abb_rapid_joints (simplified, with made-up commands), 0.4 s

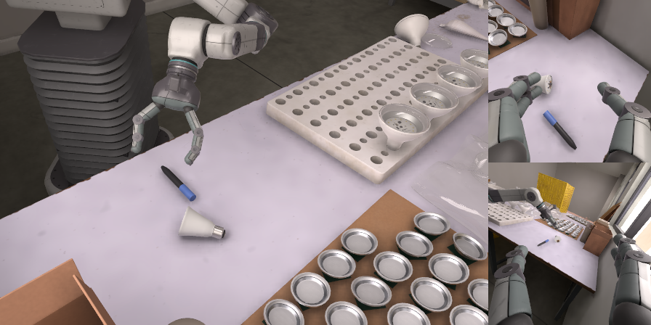R joints 25 27 -4 127 -93 58 -148, 510 -67 316, 41 91 -7, 85 -36 39, 126, tips 0 -75 146, 12 74 147, -12 74 147. L joints 21 58 6 109 -122 61 -75, 658 400 165, 77 -11 -63, -5 -99 12, 87, tips 0 52 146, 12 -51 147, -12 -51 147. Torso joints 160. Camera 1250 566 709, -73 -1 -68, -7 100 6
T_ROB_R: MoveAbsJ [25.0,27.4,-3.5,126.7,-92.6,58.2,-148.5], v10, fine, tool0;
T_ROB_R: g_MoveTo 126.1;
T_ROB_R: Set_thumb [0.0,-74.9,145.6];
T_ROB_R: Set_index [11.5,73.6,146.7];
T_ROB_R: Set_middle [-11.5,73.6,146.7];
T_ROB_L: MoveAbsJ [21.0,58.2,6.3,109.4,-122.2,61.1,-75.3], v10, fine, tool0;
T_ROB_L: g_MoveTo 86.5;
T_ROB_L: Set_thumb [0.0,52.4,145.7];
T_ROB_L: Set_index [11.5,-51.2,146.8];
T_ROB_L: Set_middle [-11.5,-51.2,146.8];
Set_torso [160.4];

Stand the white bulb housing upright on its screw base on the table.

T_ROB_R: MoveAbsJ [25.1,27.5,-3.5,126.8,-92.6,58.2,-148.3], v10, fine, tool0;
T_ROB_L: MoveAbsJ [39.4,55.2,-1.9,95.8,-115.8,76.2,-70.4], v200, fine, tool0;
T_ROB_L: g_MoveTo 86.7;
T_ROB_L: Set_thumb [0.0,52.2,145.8];
T_ROB_L: Set_index [11.5,-51.6,146.7];
T_ROB_L: Set_middle [-11.5,-51.6,146.7];
